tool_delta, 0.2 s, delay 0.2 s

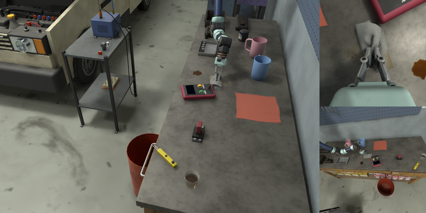R 368 1006 1476, -18 85 -49, -94 0 35, 7. Base. Camera 1911, -1 64 76, 100 1 0

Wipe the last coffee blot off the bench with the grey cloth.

R493460500504500494501 B500500500
